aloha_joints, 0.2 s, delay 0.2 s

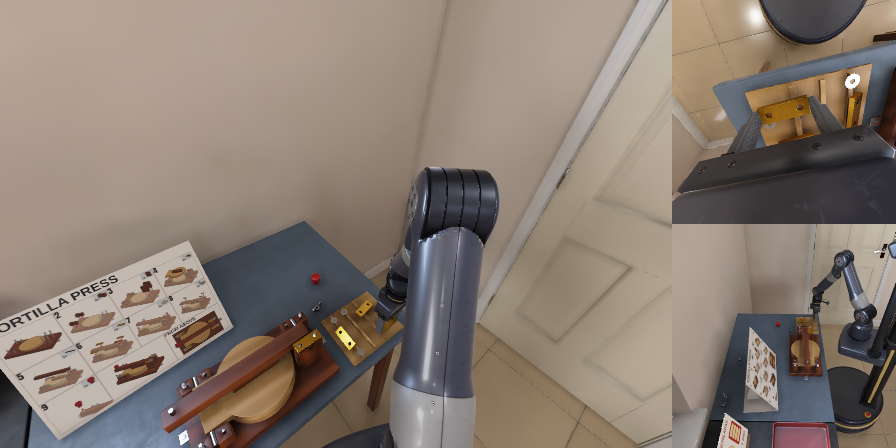R joints 22 43 103 7 37 -56, 418 -129 852, -1 9 -100, -47 88 8, 69. Torso joints 527. Base. Camera 25 131 1566, 76 -19 -61, -25 -97 0
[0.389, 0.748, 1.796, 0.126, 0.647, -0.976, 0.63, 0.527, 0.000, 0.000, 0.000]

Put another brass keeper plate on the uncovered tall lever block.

[0.156, 0.561, 1.861, 0.018, 0.707, -0.634, 0.54, 0.527, 0.000, 0.000, 0.000]
